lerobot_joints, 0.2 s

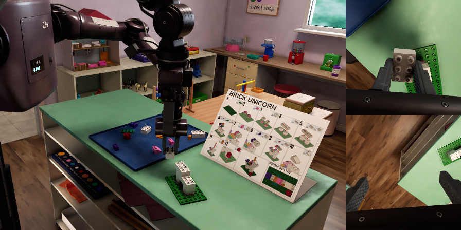R joints 132 30 -122 100 -76 34 154, 488 -153 378, 0 0 -100, 0 100 0, 110. L joints 83 37 -105 91 -71 -6 57, 485 176 106, 0 0 -100, 100 6 0, 30. Torso joints 873. Base. Camera 509 -782 644, -2 92 -38, 100 4 5
{"right_j1.pos": 132.5, "right_j2.pos": 30.0, "right_j3.pos": -121.6, "right_j4.pos": 100.3, "right_j5.pos": -75.9, "right_j6.pos": 33.7, "right_j7.pos": 154.3, "right_grip.pos": 100, "left_j1.pos": 82.6, "left_j2.pos": 37.0, "left_j3.pos": -104.8, "left_j4.pos": 90.6, "left_j5.pos": -70.8, "left_j6.pos": -6.1, "left_j7.pos": 56.6, "left_grip.pos": 27, "t1.pos": 873.4, "forward.pos": 0.0, "left.pos": 0.0, "turn_left.pos": 0.0}

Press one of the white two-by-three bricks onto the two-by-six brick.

{"right_j1.pos": 132.5, "right_j2.pos": 30.0, "right_j3.pos": -121.6, "right_j4.pos": 100.3, "right_j5.pos": -75.9, "right_j6.pos": 33.7, "right_j7.pos": 154.3, "right_grip.pos": 100, "left_j1.pos": 81.9, "left_j2.pos": 27.7, "left_j3.pos": -102.3, "left_j4.pos": 81.2, "left_j5.pos": -72.6, "left_j6.pos": -5.1, "left_j7.pos": 63.4, "left_grip.pos": 18, "t1.pos": 873.4, "forward.pos": 0.0, "left.pos": -0.1, "turn_left.pos": 0.0}
